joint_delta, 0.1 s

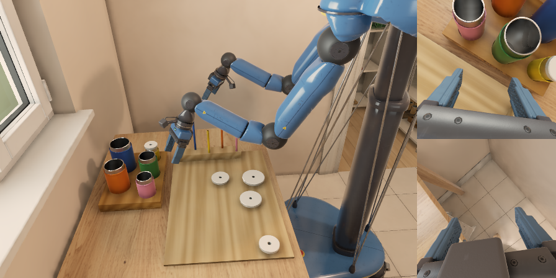R joints 0 21 93 0 -85 8, 660 -215 884, 49 0 -87, -12 -99 -6, 94. L joints 5 20 96 -16 -95 -145, 608 327 886, 31 31 -90, 71 -71 1, 78. Torso joints 644. Base. Camera 95 1162 1587, 33 -77 -55, -93 -36 -5

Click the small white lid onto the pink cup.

L527442565484477538500
